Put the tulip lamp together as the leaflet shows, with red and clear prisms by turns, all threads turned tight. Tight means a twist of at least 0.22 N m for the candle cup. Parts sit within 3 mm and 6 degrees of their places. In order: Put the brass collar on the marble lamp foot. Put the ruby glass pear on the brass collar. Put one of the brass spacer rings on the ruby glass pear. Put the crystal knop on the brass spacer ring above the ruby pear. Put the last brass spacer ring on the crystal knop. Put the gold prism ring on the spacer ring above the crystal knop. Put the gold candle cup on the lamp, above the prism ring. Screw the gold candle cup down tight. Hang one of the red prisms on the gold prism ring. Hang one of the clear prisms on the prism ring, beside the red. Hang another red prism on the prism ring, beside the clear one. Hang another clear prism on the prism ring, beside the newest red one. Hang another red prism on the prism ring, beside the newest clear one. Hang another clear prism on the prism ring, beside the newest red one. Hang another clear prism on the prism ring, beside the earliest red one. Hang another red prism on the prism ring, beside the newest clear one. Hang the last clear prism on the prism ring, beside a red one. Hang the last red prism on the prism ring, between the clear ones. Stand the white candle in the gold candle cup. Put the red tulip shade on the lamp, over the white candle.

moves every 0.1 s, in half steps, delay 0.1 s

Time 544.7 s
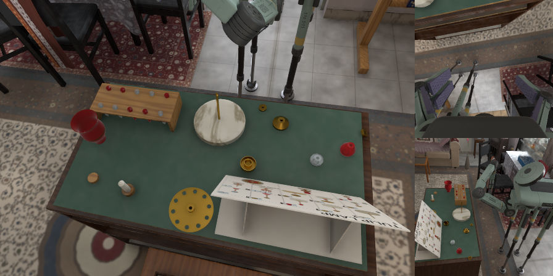C561 R458665478500600500407500538120e513644419

hold
R500494500
R500482500e500482500
R500468500e500466498
R500466500e500464498
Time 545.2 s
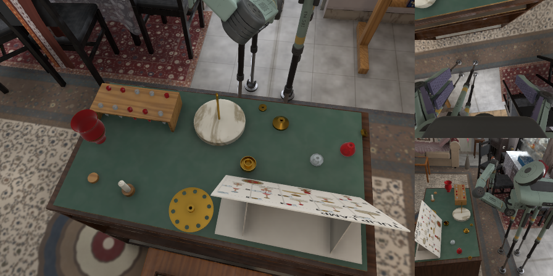C561 R457661478500600500407500538120e513640419

R500476500e500474500
hold
hold
hold
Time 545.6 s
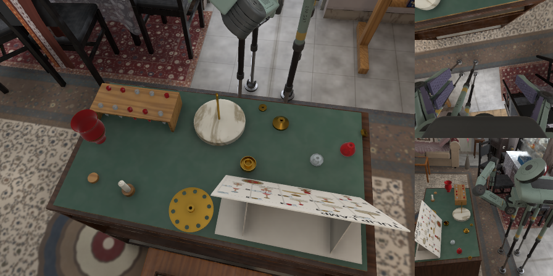C561 R457658478500600500407500538120e513637419

hold
hold
R514498486500498500460
R529498468498496500460
R546500448498492500460e570502476
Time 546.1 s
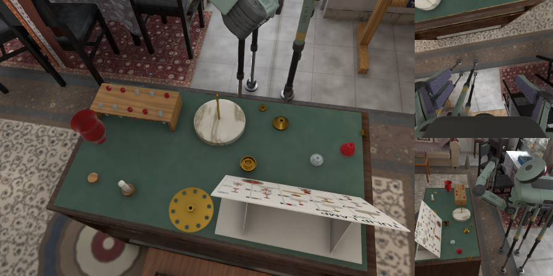C561 R460658476500600500407500537118e517638417

R558506436498490500460e598498476
R567514427498488502500e607510475
R570522423496486499500e618512481
R570530423496484499500e626504496
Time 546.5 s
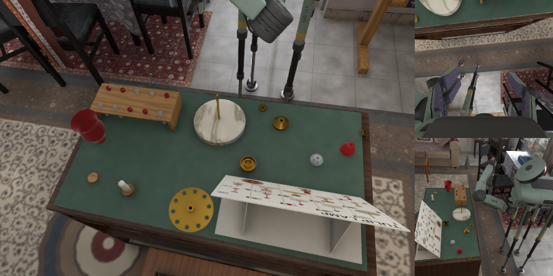C561 R473660461499600498404499529086e541639412

R567534427496484499500e623510504
R569538425496484499500e619512513
R568540423496484497500e616512521
R565538427494484499500e612506534
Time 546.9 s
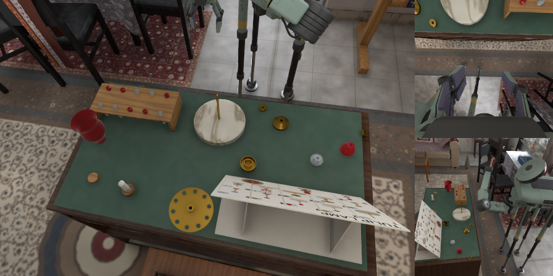C561 R488668444499600495401500517075e568642415

R567538427494484499500e604512537
R569540425494484499500e599512545
R567540425496482499500e588514545
R567540427496482499500e581504554
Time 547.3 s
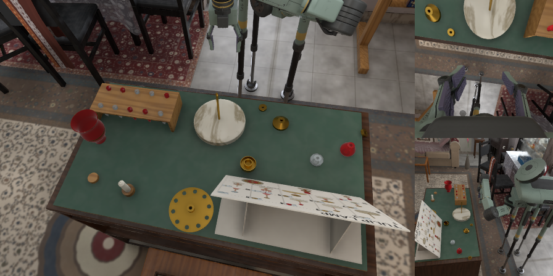C561 R503677428500600492400501504075e590645424

R567538427494484497500e570510549
R567538425494484497500e557522539
R567540425494484499500e552510546
R568540423494482499500e548506545
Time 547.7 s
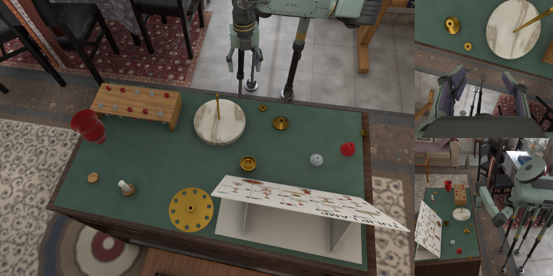C561 R520687410503599489400502490075e604648434

R567538425494484497500e538518532
R565542427494484497500e531528523
R563544428494484499500
R558546434496486499500
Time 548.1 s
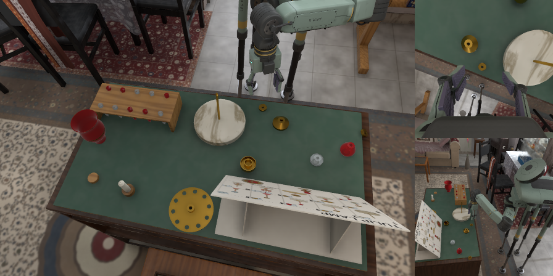C561 R533695395505599487402502479075e612654440

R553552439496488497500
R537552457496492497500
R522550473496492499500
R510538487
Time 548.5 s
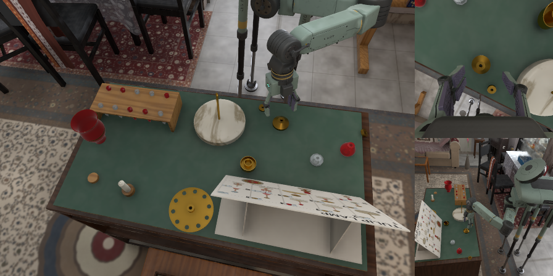C561 R544708384507599485405502470075e615660442

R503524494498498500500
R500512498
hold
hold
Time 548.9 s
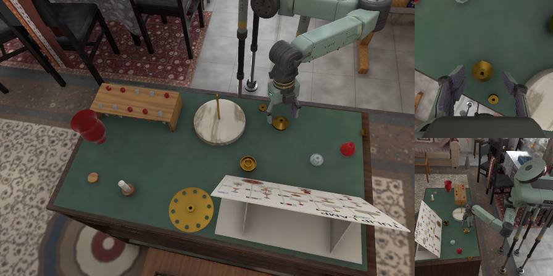C561 R545712383507599484405502470075e615662442

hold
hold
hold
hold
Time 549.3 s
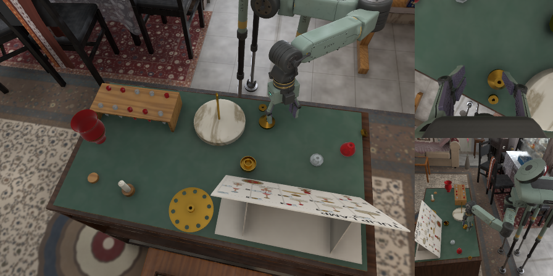C561 R545712383507599484405502470075e615662442

R487496504500498498500
R472494510500496498500
R464492513500496500500
R466492513500494500500
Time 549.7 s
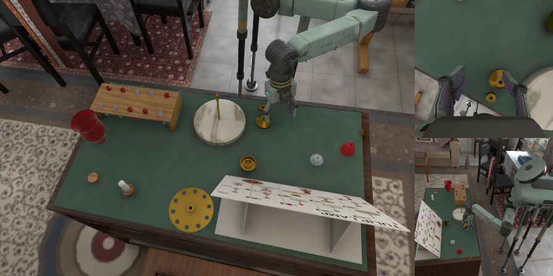C561 R541711384508598485405503468075e613660439

R477498509
R487504504500498500500
R494506501
hold
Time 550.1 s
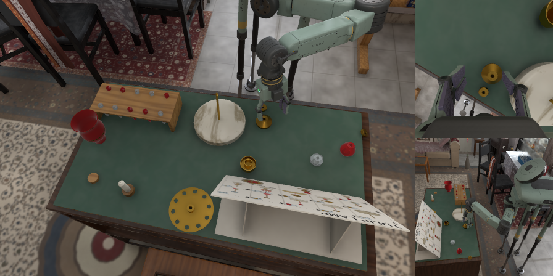C561 R536710386509598485406503465075e611659437

hold
hold
hold
R490508503
R477516505
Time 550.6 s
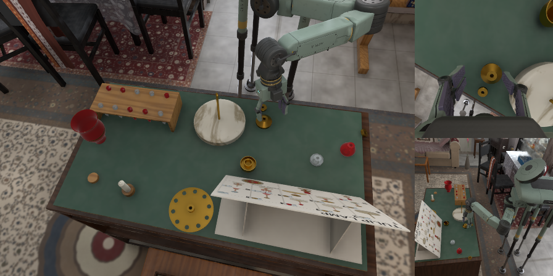C561 R535711386509598485406503465075e610659436

R475524504
R479530505
R487534504498500502500
R496532501
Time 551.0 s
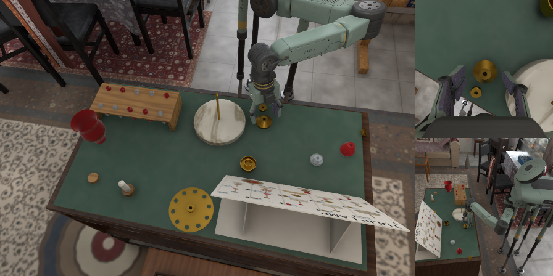C561 R531718387509598484406503465075e608662433

R500524500
R500516500
hold
hold
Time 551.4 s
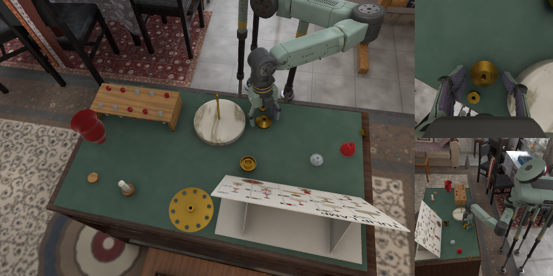C561 R531722387508598484406502465075e608664433

R500500500502500500472
hold
R500500500500500500500
hold
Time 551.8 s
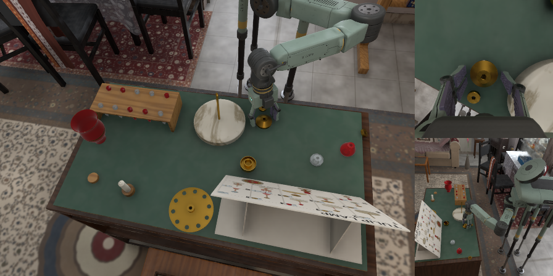C561 R531722387508598485406502465064e608664433

hold
hold
hold
hold
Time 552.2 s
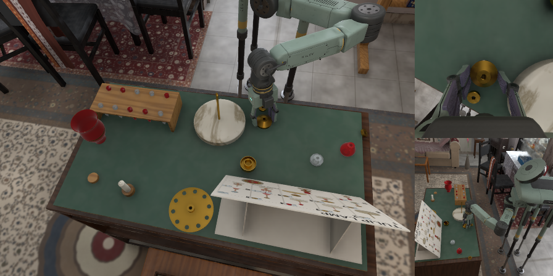C561 R531722387508598484406502465056e608664433

hold
hold
R500478500500502500500
R500452500500506500500
R498428500500512500500
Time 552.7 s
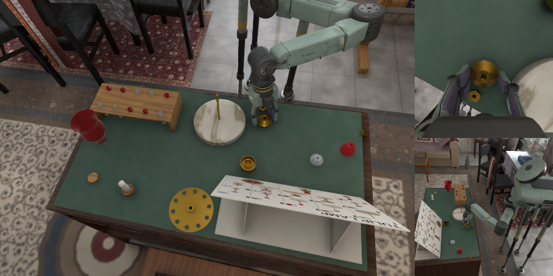C561 R531717387508598484406502467056e608661433

R494410499500516500500
R486400500500518500500
R476398501498520500500
R457404502498522500500
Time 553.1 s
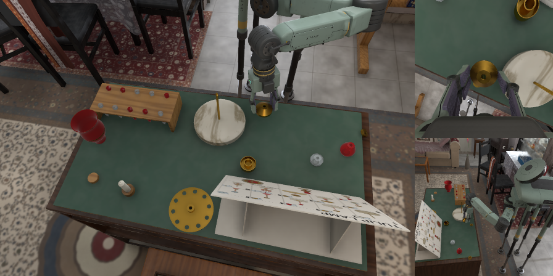C561 R528696387505598483402502480056e605652434

R439414503500522500500
R423426503500522498500
R417432504500522500500
R415436504500522500500
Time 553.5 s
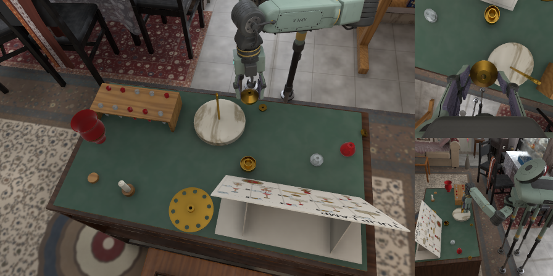C561 R512679388503599483400503497056e592643426

R417438504498522500500
R424448505498518502500
R441466504500514502500
R455494502500510500500
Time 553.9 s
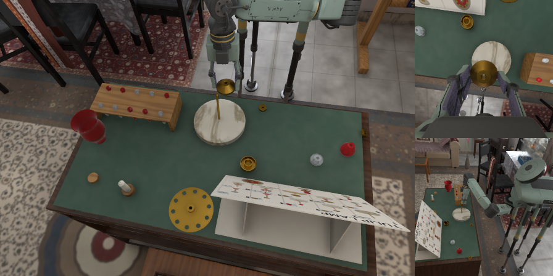C561 R495668389501598483401503512056e578637421

R471522502500508500500
R486528502500506502500
R496522499500504502500
R500510500
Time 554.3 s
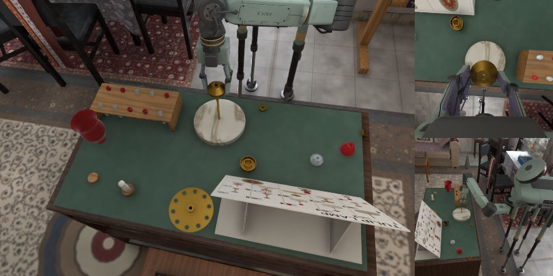C561 R491673389499598483401502516056e576640419

hold
hold
R500498500
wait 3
R500500502
R500504500
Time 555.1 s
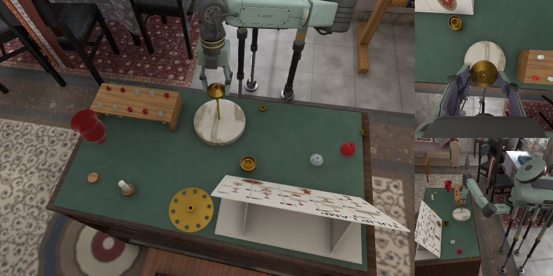C561 R491674389499598483401502516056e576640419

R500508500
R500508500
R500508500
R500508500
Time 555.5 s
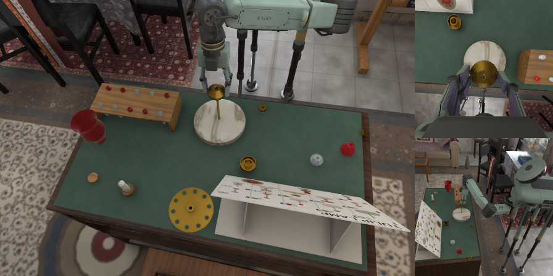C561 R491676389499598483401502516056e576641418

R500508500
R500508502
R500508502
R500508500
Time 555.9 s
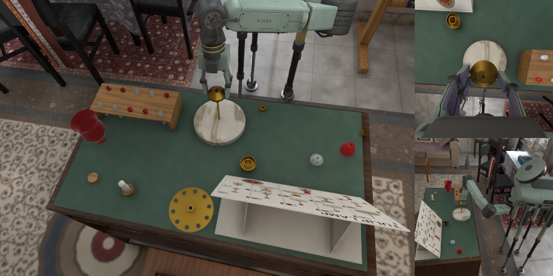C561 R491678389499598482401502516056e577642418

R500506500
hold
hold
hold
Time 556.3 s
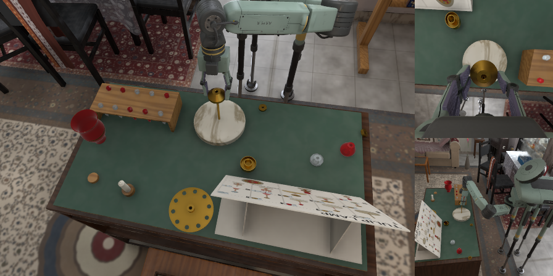C561 R491680389499598483401502516055e577643418

R500514502494502501500
R502530502490502501500
R502540502486500502500
R499544504481500503500
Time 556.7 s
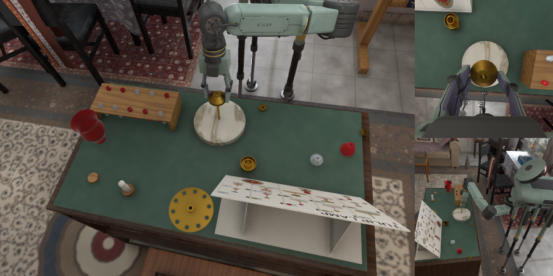C561 R491686389498597475401503517055e580645418

R501546504479500505490
R501548504479500505500
R501552504481500503500
R499558504488500502500
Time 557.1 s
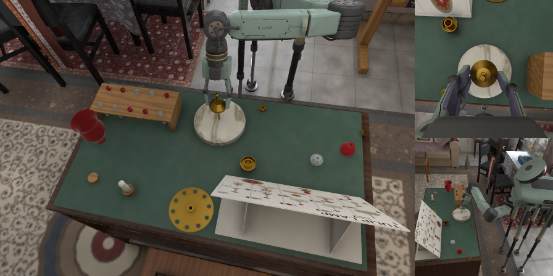C561 R491697390495591460401502517055e584647419

R499558504
R500550502500500500500
R500544502
R500534502
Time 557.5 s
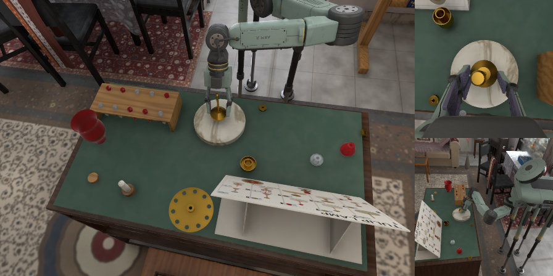C561 R491709390495590458401502516055e585652418

R500522502
R500512502
hold
R500500502
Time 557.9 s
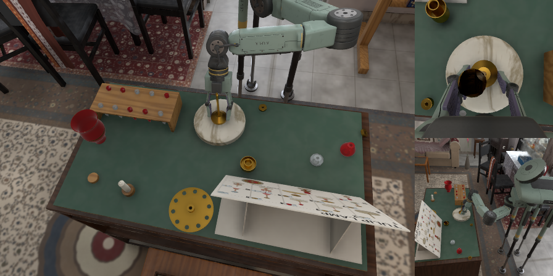C561 R491713390495590458401502516055e585653417

hold
hold
R500500500500502500516
hold
hold
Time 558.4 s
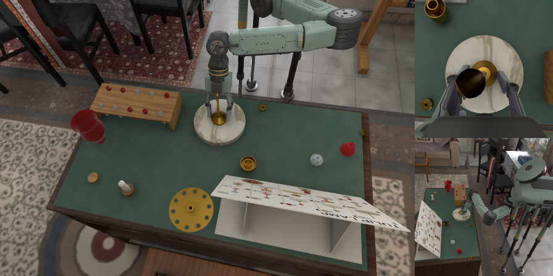C561 R491713390495590458402502517061e585654417

hold
hold
hold
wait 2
R501482510
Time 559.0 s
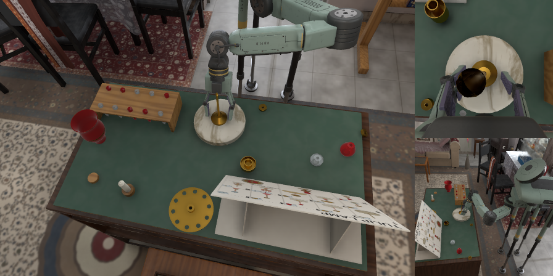C561 R491713390495590458402502517071e585653417

R505460519500498500495
R516440527500492500500
R530430529502488500500
R558438519502484498500e540480532
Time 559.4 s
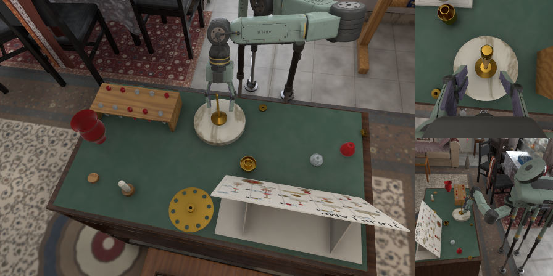C561 R496699396497590458401502511066e587647421

R586456506502480498500
R602476493504476501500
R609490484504474501500
R610500478502474500500
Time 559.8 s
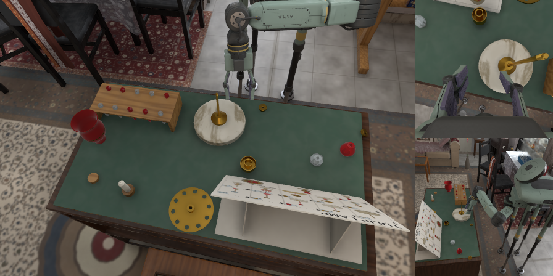C561 R516694394503591459400501495066e603648433

R609502475502474500500
R609502473502474498500
R607502471502474498500
R608502467502472500500
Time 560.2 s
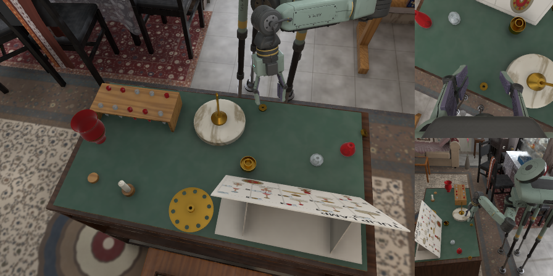C561 R540694389511592462403501476066e616652446

R604502465502472500500
R602502462502474500500
R601502456502474500500
R598504452502474500500
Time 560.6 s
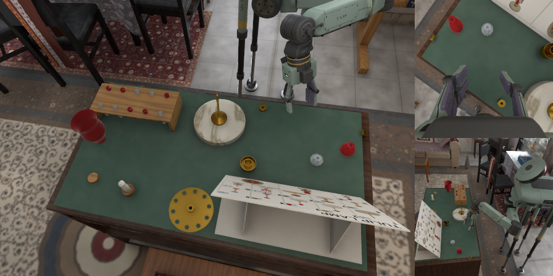C561 R562695380516593467410501457066e622655456

R597502445502474500500
R589504440500474500500e501514494
R584506433500476500500e494510483
R577514430500478500500e491510477
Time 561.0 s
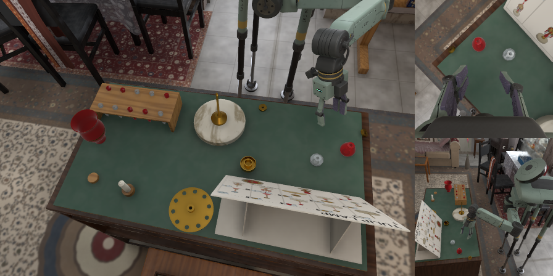C561 R583696367521594472420501440066e622658456

R567520431500480500500e488508472
R546530446500484500500e490514474
R530536462498488500500
R513534478498492500500
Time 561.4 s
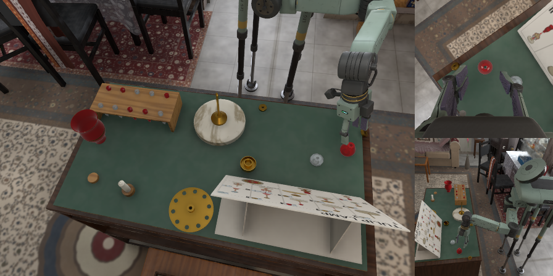C561 R595702356524594476428501430066e620661450

R503526490498496500500
R498514498
hold
hold
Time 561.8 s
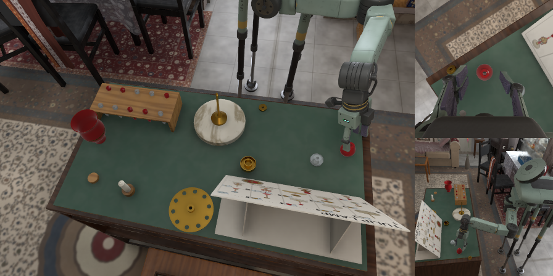C561 R595706354524594476429500429066e620662449

hold
hold
R500514498
R500530498
R498544498
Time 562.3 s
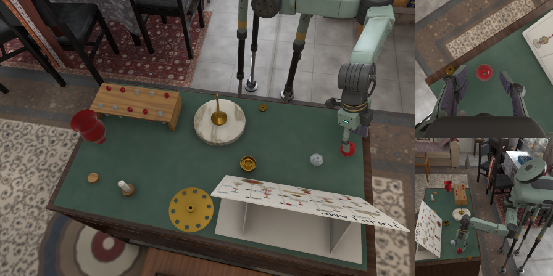C561 R595710354524594476429500429066e620664449

R498548498
R500542498
R500534500
R500524502
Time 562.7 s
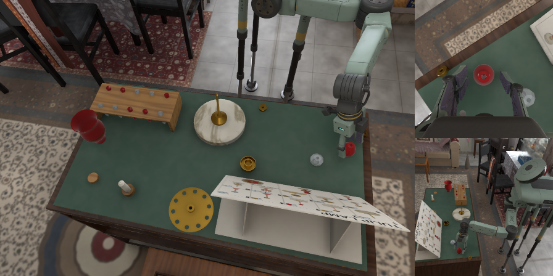C561 R595719354524594476429500429066e621668449

R500514500
R500506500
hold
R500500500500500500472
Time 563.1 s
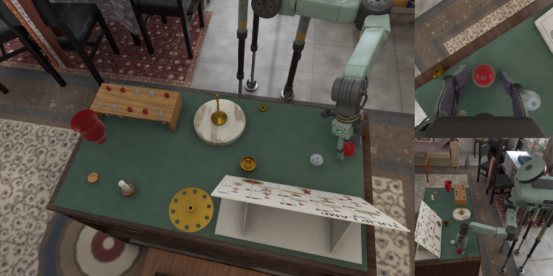C561 R595720354524594476429500429066e621669449

hold
hold
hold
hold
